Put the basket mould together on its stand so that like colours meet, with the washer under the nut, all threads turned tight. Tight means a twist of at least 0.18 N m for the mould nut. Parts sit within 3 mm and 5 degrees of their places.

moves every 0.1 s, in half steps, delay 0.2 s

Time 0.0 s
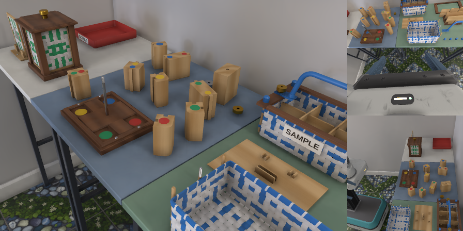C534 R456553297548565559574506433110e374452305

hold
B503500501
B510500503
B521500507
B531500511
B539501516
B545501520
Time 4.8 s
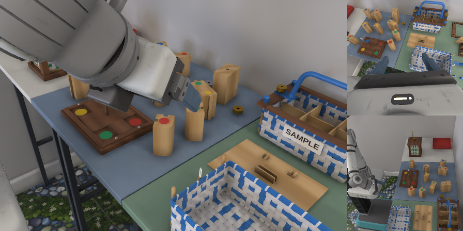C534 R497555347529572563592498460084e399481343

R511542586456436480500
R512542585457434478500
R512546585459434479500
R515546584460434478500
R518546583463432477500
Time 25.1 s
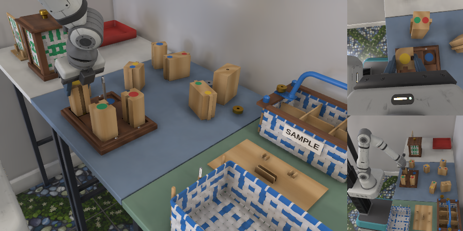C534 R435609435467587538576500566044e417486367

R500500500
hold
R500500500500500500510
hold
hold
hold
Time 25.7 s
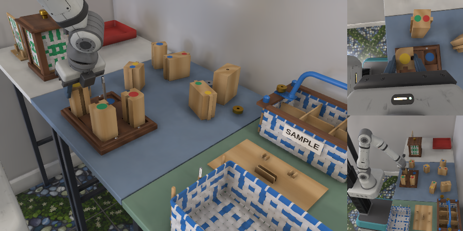C534 R435609435467587538576500565048e418486368

R500492500
R500458500
R501418503500500500508
R504398509
R510404524498496499500
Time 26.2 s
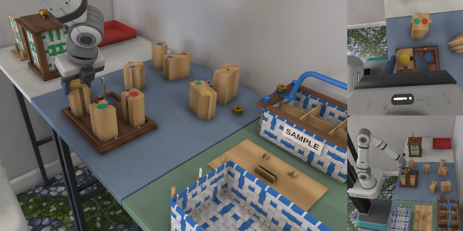C534 R435601435467587538576500565062e414484362

R527440554492488493500
R543478583485478485500
R552504600479466477500
R556512600475456470500
R557512598477452464500
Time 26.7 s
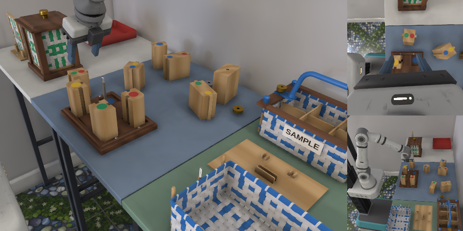C534 R443588450471593525565500576062e416486369

R559514599479452460500
R559516599482452458500
R561516600485450457500
R561516603490450456500
R562516606493450455500
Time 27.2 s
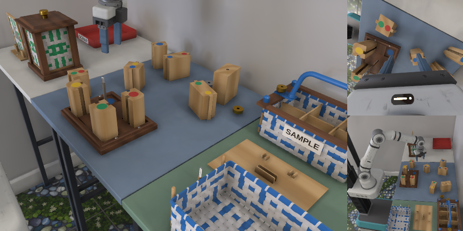C534 R457592476500600500527500596062e422500397

R562516606498450455500
R564516607500452454500
R563518609506454457500
R560520605507458463500
R555526590507470474500
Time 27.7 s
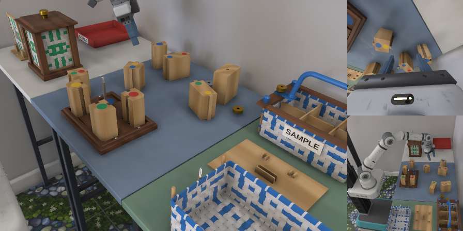C534 R473596503537593505485501599062e423516416

R545528571506484485500
R529520542504494493500
hold
hold
hold
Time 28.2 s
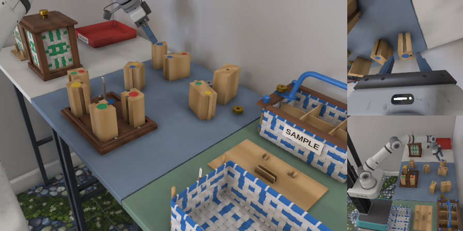C534 R483601518548587514471501596062e426529424

R511522504
R524544506
R528552507
R524542506500498500473
R518530505
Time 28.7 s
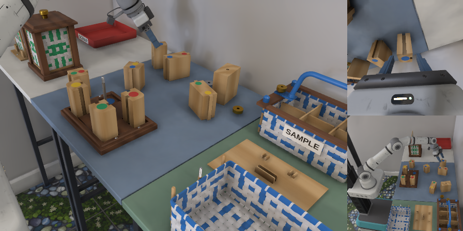C534 R486608519548587514471500596062e428534426

R514524503
R508512502
hold
hold
hold
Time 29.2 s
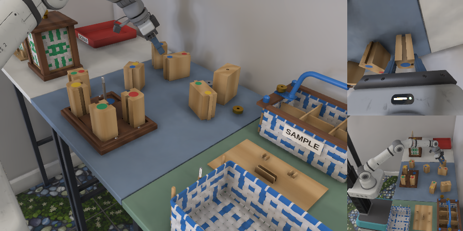C534 R489613520548587515470500596044e430537428

hold
R500464500
R497426496
R489400478500490500500
R477406455500474500500
R466420433500452500500
R458438419500434500500
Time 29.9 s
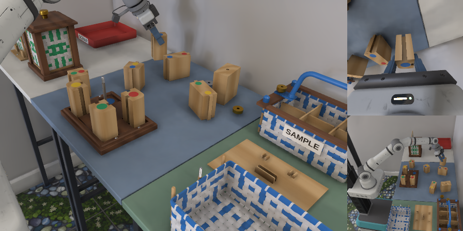C534 R488599518547587517466500594044e428525421

R456456416500428500500
R457468421499430502500
R459476429499436502500
R464482434500442500500
R464488437500444500500
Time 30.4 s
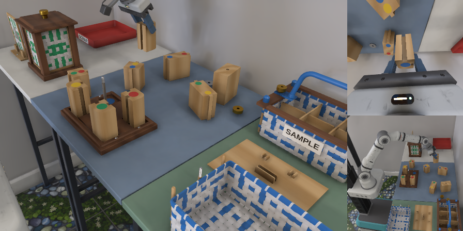C534 R477586498530587540421500561044e423499395

R464490437497446501500
R464492437497444501500
R463496431500442500500
R460502425500438500500
R455506417500432500500
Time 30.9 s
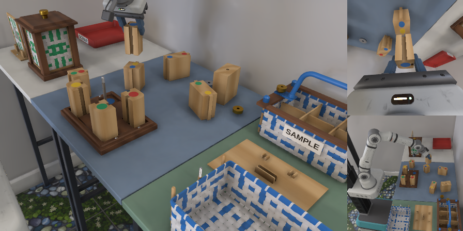C534 R468583482508587549401500516044e421490380

R451516411498426499500
R452530406498422499500
R455552413499426502500
R462568424499438502500
R476576450500458500500
